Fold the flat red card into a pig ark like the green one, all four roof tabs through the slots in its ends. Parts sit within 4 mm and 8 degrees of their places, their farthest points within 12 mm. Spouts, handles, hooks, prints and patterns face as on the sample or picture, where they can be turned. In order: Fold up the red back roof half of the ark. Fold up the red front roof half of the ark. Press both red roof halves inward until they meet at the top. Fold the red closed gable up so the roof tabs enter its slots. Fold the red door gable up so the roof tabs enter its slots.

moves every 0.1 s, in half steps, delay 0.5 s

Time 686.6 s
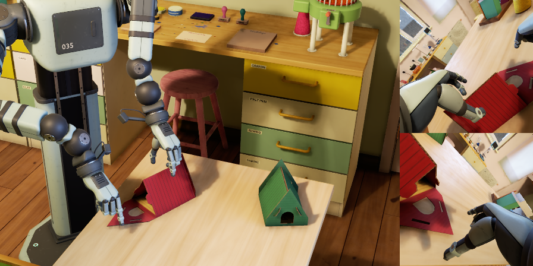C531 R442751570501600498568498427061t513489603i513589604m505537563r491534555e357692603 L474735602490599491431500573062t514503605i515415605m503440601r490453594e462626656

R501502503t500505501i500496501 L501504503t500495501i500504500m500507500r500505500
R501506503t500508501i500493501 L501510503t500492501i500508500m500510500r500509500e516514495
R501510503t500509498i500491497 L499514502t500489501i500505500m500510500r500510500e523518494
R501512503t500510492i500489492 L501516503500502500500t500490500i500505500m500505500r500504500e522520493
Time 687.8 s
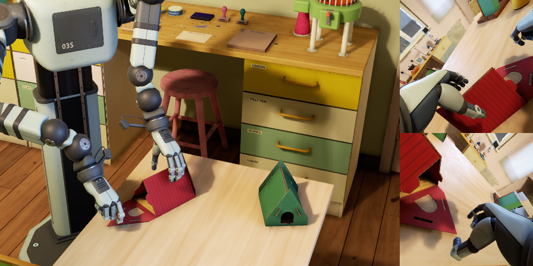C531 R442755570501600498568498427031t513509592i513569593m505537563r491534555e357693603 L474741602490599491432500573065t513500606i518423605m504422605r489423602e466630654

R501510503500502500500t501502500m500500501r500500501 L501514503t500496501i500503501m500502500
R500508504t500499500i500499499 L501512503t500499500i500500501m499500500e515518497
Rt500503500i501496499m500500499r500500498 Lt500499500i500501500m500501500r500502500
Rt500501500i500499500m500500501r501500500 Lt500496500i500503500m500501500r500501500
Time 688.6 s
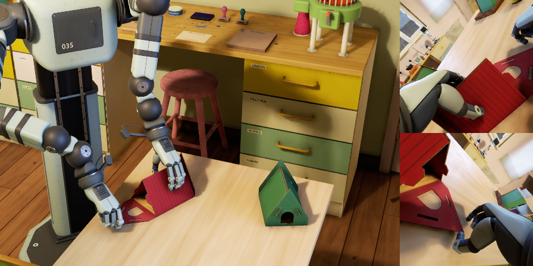C531 R442760570501600499567498426018t514517590i514560591m505537562r491534555e357695604 L474748602490599491433500574059t513497605i518425606m503425605r489424602e468637652

L499500502
L499504502t500500499i500500499
L501506503
L501506503i500500501
Lt500500501i500500501
hold
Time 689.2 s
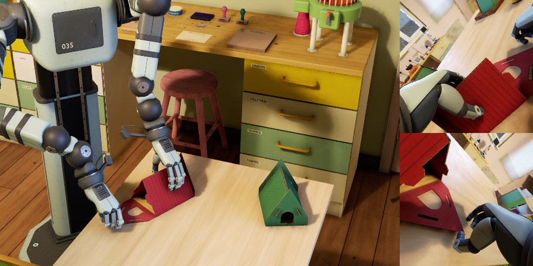C531 R442760570501600499567498426017t514518590i514560591m505537563r492534555e357695604 L474748602490599491433500574060t513497605i518425606m503424605r489424602e468637652

Lm500501500
hold
Lt500497500r500502500
R501500503 L501502503t500492500i500503500m500502500r500505500
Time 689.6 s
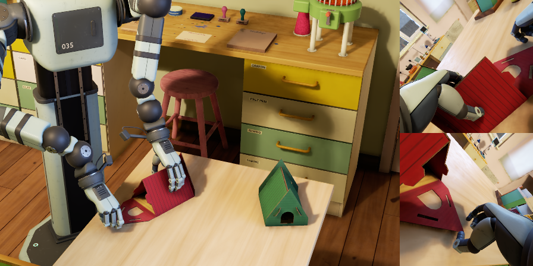C531 R442760570501600499567498426017t514518590i514560591m505537563r492534555e357695604 L474749602490599491433500574060t513497604i518424605m503424605r489424602e468638651

R499506502500498500500 L501504503
R498510504 Li500504500m500503500r500501500
R499510502500498500500
R501508503 L499504502i500503500
R501506503 Li500502500m500502500
R501504503 Lt500495500i500501500
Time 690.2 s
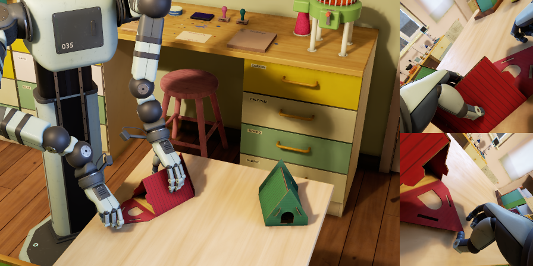C531 R442761570501600499567498426017t514518590i514560591m505537563r492534555e357695604 L474749602490599491433500574060t513497605i518425606m503424605r489425602e468638651

R499506502t500501500 Lt500496500m500501500
Lt500498500i500501500
Rt500501501 L501506503i499500500
Ri499500501 Lt500498500m500501500r501500500
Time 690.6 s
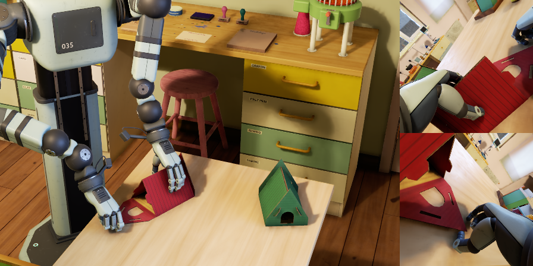C531 R442763570501600499568498427017t514518590i514560591m505537563r492534555e357696605 L474749602490599491433500574060t513497605i518425605m503424605r489425602e468638651

Lt500498500
hold
Rt501503501i500498501 Lt499499500i501500500r499500500
Rt501505500i501495500 L499504502
hold
Ri501495500
Rt500498500i500496500
Ri500496501 L499506502
Ri500496501
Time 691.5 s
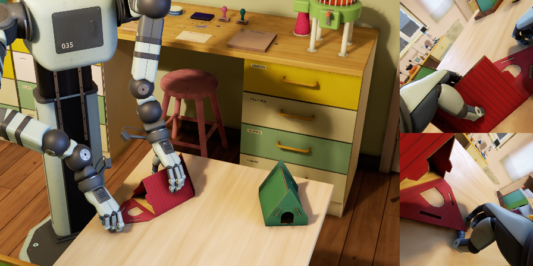C531 R442763570502600499568498427016t514519590i514560591m505537563r492534555e358696605 L474750602490599491433500574061t513498604i517424605m503424605r490424602e468639651

Ri500496501
Ri500496501 L500504504
Ri501496501
Ri501496501
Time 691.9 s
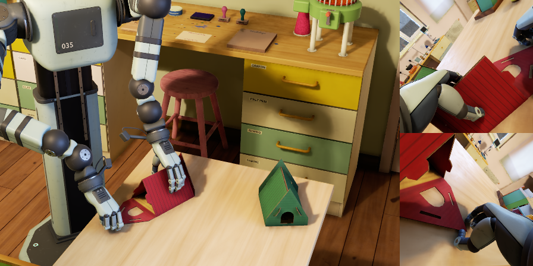C531 R442763570502600499568498427010t514522590i515554591m505537563r492534555e358696605 L474750602490599491433500574062t513498604i518424605m503424605r489424602e468639651

Ri500496501
Ri500496500
Ri499500500
Rt500503500i500498499m500500499r500500499
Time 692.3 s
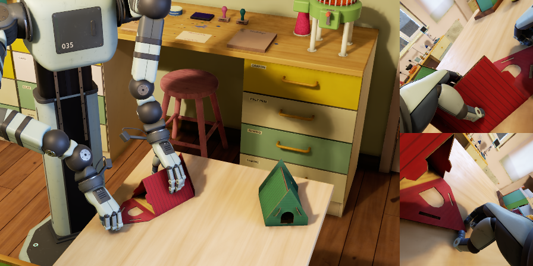C531 R442763570502600498568498427010t514520590i515549591m505537563r492534555e358696605 L474750602490599491433500574062t513499604i518424605m503424605r489424602e468639651

Rt500504499m500500497r500500498
R498504504i500497499
R498500504t501503499i501496498m500500497r500500498
R500494504t500503499m500500497r500500498
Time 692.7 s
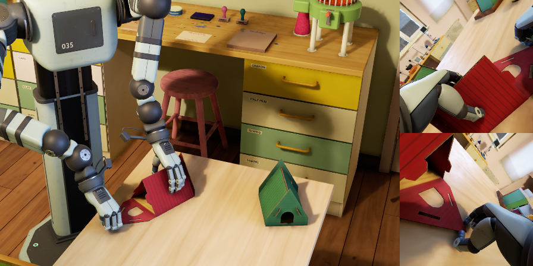C531 R442763570502600498568498427008t514520590i516545591m505537563r492534555e358696605 L474750602490599491433500574062t513499604i518424605m503424605r489424602e468639651

R501488503
R503480504m500500498r500500498 L498504504
R504476505t499501499i500496499m500500498
R505470507501500498500t500501499r500501498
R507464508508500493500t500502499i501495498 Lt501498500i499500500r501500500
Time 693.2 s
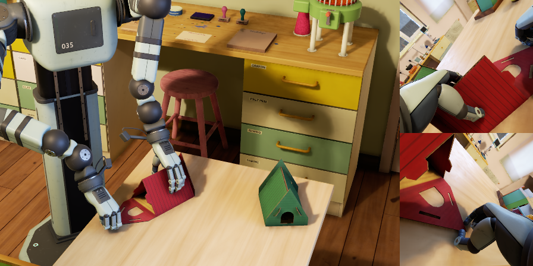C531 R442763570501600499568498427006t514522590i516546591m505537560r492534553e357696605 L474750602490599491433500574062t513499604i518423605m503424605r489424602e468639651

R508460511514500487500
R511460513517500482500r500501499e487500500 L499506502
R515462515517500480500m500501499
R516466517520500479500 L499504502
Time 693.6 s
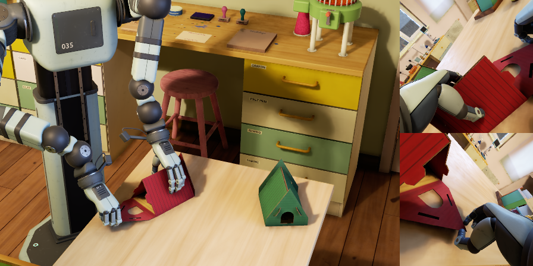C531 R442760571501600499568498427006t514523591i516546591m505537557r492534551e357694604 L474750602490599491433500574063t512499604i518423605m503423605r489424602e468639651

R517468518520500479500r500500499
R520470522519500481500t500500499i500497498 Lt500498501m500501501
R522474523519500481500
R524478524520500479500m500499501r500500501 Lt501497501i500501501r499501500
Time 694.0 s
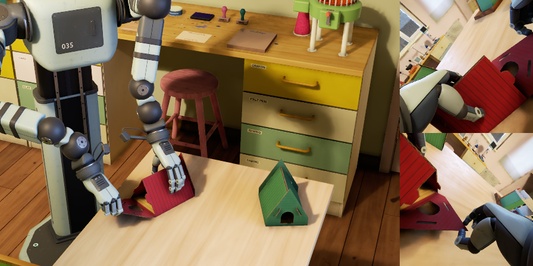C531 R444752572510599507568498426005t514523591i516545592m505537556r492535550e355692603 L474750602490599491433500574063t513499604i517423605m503423605r490423602e468639651

R524480524518500478500 Lt501492501i500503501m500502500
R524482526517500480500e502520510 Lt501489501i500505501m500503500
R522486523516500483500t500501500i500498500 Li500504500
Rt500502500i500498499 Lr500501500
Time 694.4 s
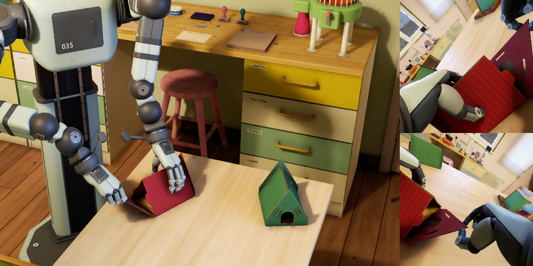C531 R448744576525595521567498426004t514524590i516545592m505538555r492536548e352692603 L474750602490599491433500574063t513499604i517423605m503423605r490423602e468639651

Rt501503500i501497499m500501499 Lt501491500
Rt501504499i501496498r500500499
Rt501504499i501496498m500501498r500500498
Rt501505498i501496498
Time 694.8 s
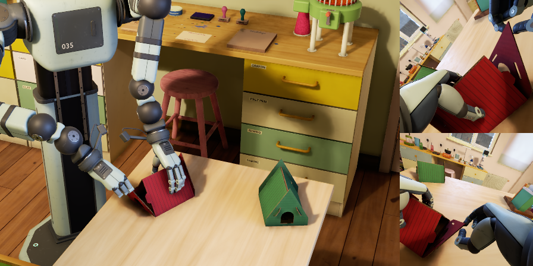C531 R453740582539586534567499426003t514524589i516543590m505537556r492536549e352695604 L474750602490599491433500574063t513499605i517424606m503423605r489424602e468639651

R501498503t500506499i500497499m500500498
R501496503r500501499
Rt500501501i498502502
R501496503i498502501m500500501r500500501
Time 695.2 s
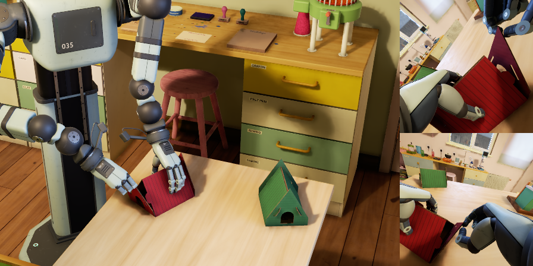C531 R455739583542583537567499426000t515527589i517541590m505537555r492536549e352696605 L474750602490599491433500574062t513499604i517424606m503423605r489424602e468639651

R502496501m500499503r500499502
Ri499500500r500499503
R501498503t500504498i500497498m500500503r500499502
Rt501505498i501495497m500501500r499500500
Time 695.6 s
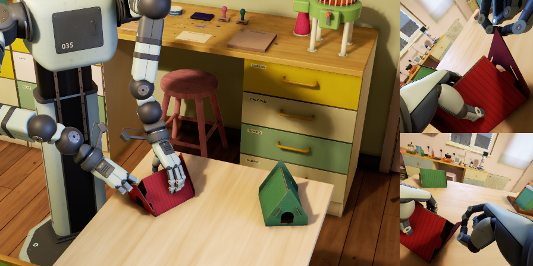C531 R455739583542583537567499426000t514530589i519538589m505538553r492536547e352696605 L474750602490599491433500574062t513499604i517424606m503423605r489424602e468639651

Ri501496497m500501498r500501498
R503500504501500498500t500500501i500499500
R504500509502500496500m500499500r501500500
R505500512505502496500m500499502r500499501
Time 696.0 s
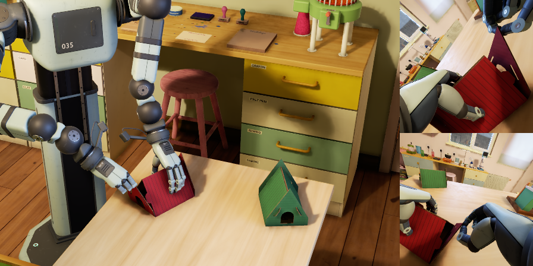C531 R455738583542583537567499426000t515530590i516541590m505537555r492535549e352696605 L474750602490599491433500574062t513499604i517424606m503423605r489424602e468639651

R505500512505502496500t500501499r500499502
R508502511505500496500i500500499m500500502
R509502509505500496500
R509502509506500494500r500500501
R509500509506500494500i500499500
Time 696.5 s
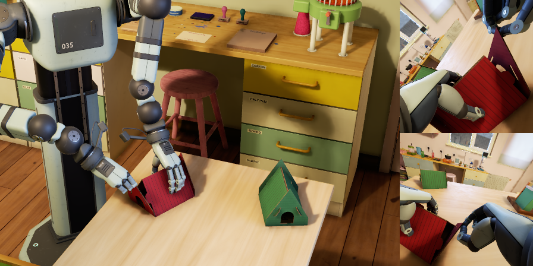C531 R455738584543582537567498426000t514530590i516540591m505537554r492536548e352696605 L474750602490599491433500574062t513499604i517424606m503423605r489424602e468639651

R509502509t501503499i501497499
R509502509501500498500t501505498i501495498m500500499r500500499
R509502509t500501500i500499500m500500498r500500498
R509500509
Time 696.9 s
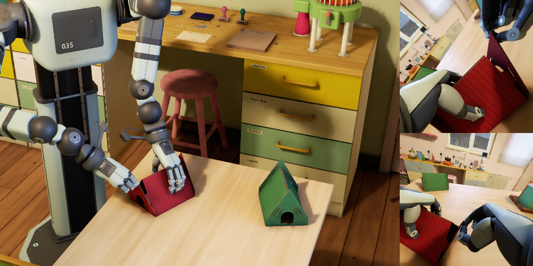C531 R457739586546579540567499425000t514531590i516541590m505537556r492535550e352698606 L474750602490599491433500574062t513499604i517424606m503423605r489424602e468639651

R509500509m500501500r499500500
R510500512m500500501r500500501
R510500512m500500502
R510500512r500500501
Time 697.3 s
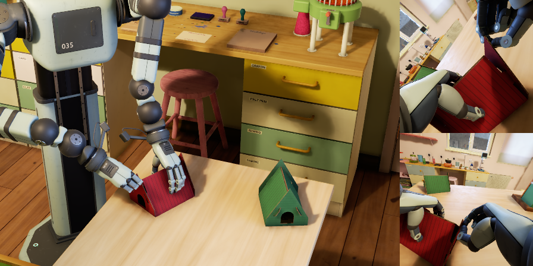C531 R459739587548577542567499425000t515531589i517540590m505537557r492535550e352699606 L474750602490599491433500574062t513499604i517424606m503423605r489424602e468639651

R501498503 Lt502490501
R499498502
L499504502
hold
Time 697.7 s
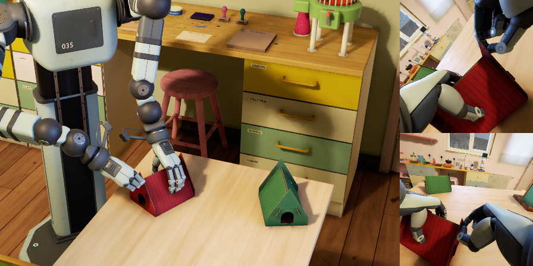C531 R460739589549577542567499425000t514531590i517540591m505537555r491535549e353699607 L474750602490599491433500574062t513499604i517424606m503423605r489424602e468639651

hold
hold
R496500498 L499500502t502491500i500503500
R494500494t500497502i499504502m500500501r500499501 L499494502t501496500i500501500m500501500
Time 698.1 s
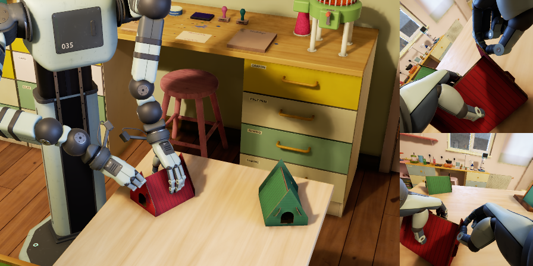C531 R461739589549577542567499426000t514531590i517541591m505537557r491535550e354699607 L474750602490599491433500574062t513499604i517424606m503423605r489424602e468639651

R489498492t499487506i497518507m500499503r500499503 L499482502t500501500i500499500m500499500r500499500
R483496489t498476508i497529508m500500505r500499504 L499466502
R465486481495500504500t498475506i497530505r500500504 L501448503t499501500i500499500m500499500
R447472476491500509500t499483503i499520502 L501434503t499504500i500497500m500496500r500495500
R445454480488500514500 L501426503t500507500i500493500m500493500r500492500
R452444493483500518500i500503500e482458483 L501424507499500502500t500506500i500493500
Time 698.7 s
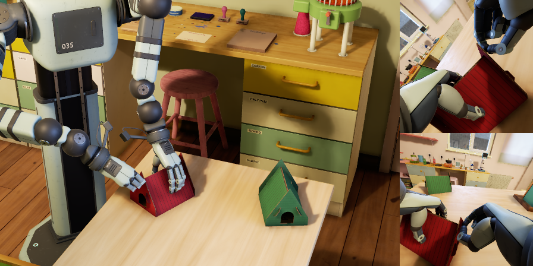C531 R460740589548577542567499426000t514530590i516541591m505537557r491535551e353699606 L474750602490599492433500574062t514498604i517423605m503423605r489424602e468639651

R462438503482500522500e493456483 L501422523495500504500m500496500r500496500
R471436512481498524500e505454482 L503422542494500506500
R477434517481498524500 L504430561493500510500
R482438522482500522500 L503442572492500511500
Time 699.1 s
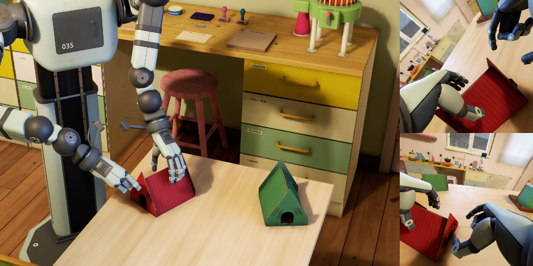C531 R453737584546579540567498425038t512505598i513573599m505537562r491534555e348696605 L474740602490599491433500574066t513500604i517422605m503421605r489422602e468630655

R487450520485500519500 L503458567491500509500
R490460515488500514500e520450488 L502470553494500508500
R494478508494500508500e511460492 L502484530497500505500
Re504486497 L499496511
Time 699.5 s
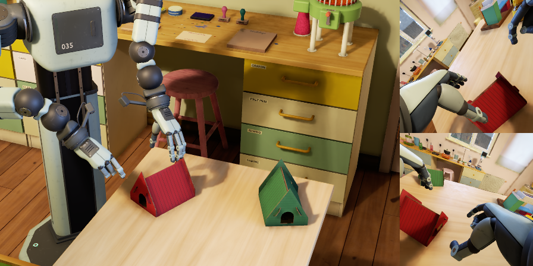C531 R444725583533590529567499426042t513502599i513576599m505537562r491534555e345686602 L474723606488599489433500574079t513506604i517415605m503415605r489415602e469616664

hold
hold
L499498502
hold
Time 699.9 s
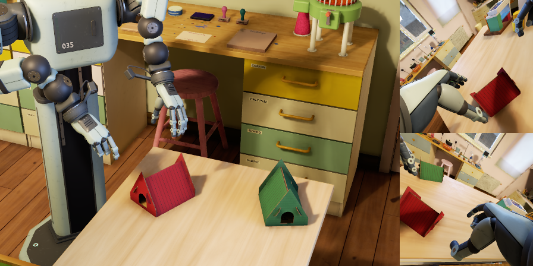C531 R440714587521596518567499426042t513502599i513576599m505537562r491534555e348675598 L475714620481597483433500574079t513506604i517415605m503415605r489415602e475606678

R500498504
R500498504
hold
hold
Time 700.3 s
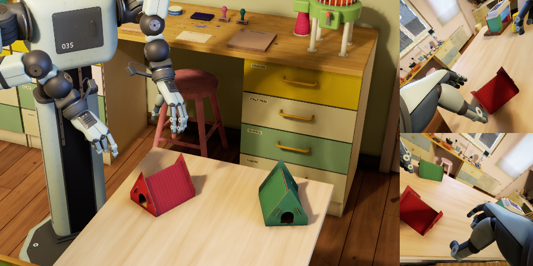C531 R440713587520597517567500426042t513502599i513576599m505537562r491534555e349673598 L475713621480597483433500574079t513506604i517415605m503415605r489415602e476605679

hold
hold
hold
hold
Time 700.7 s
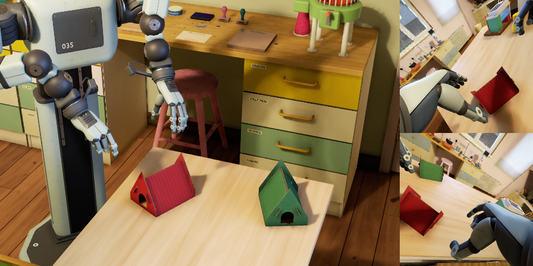C531 R440713587520596517567500426042t513502599i513576599m505537562r491534555e349673598 L475713621480597483433500574079t513506604i517415605m503415605r489415602e476605679

hold
hold
hold
hold
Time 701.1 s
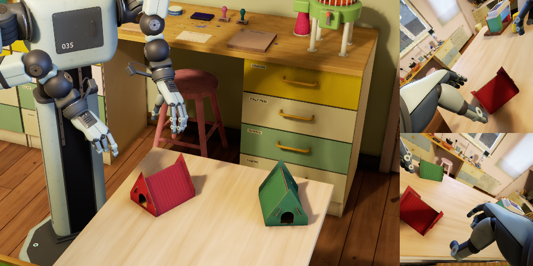C531 R440713587520596517567500426042t513502599i513576599m505537562r491534555e349673598 L475713621480597483433500574079t513506604i517415605m503415605r489415602e476605679

hold
hold
hold
hold
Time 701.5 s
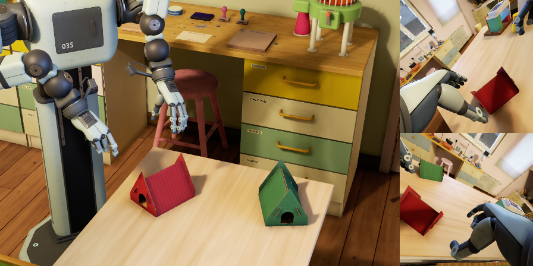C531 R440713587520596517567500426042t513502599i513576599m505537562r491534555e349673598 L475713621480597483433500574079t513506604i517415605m503415605r489415602e476605679

done
